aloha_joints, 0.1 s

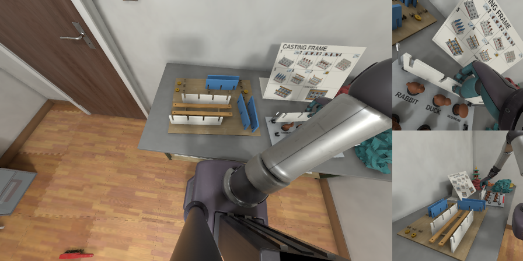R joints 44 34 -13 92 56 47 -98, 461 -364 104, 1 -4 -100, 99 11 0, 3, tips 15 37 125, 24 55 126, 6 56 125, -10 43 56, -22 42 51. Torso joints 607. Base. Camera 4 161 672, 44 6 -90, 14 -99 0
[0.766, 0.591, -0.222, 1.606, 0.980, 0.820, -1.705, 0.03, 0.015, 0.037, 0.125, 0.024, 0.055, 0.126, 0.006, 0.056, 0.125, -0.010, 0.043, 0.056, -0.022, 0.042, 0.051, 0.607, 0.000, 0.000, 0.000]

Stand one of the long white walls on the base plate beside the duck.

[0.761, 0.582, -0.220, 1.627, 1.001, 0.782, -1.701, 0.00, 0.018, 0.052, 0.120, 0.022, 0.046, 0.122, 0.006, 0.050, 0.123, -0.010, 0.043, 0.056, -0.022, 0.042, 0.051, 0.607, 0.000, 0.000, 0.001]
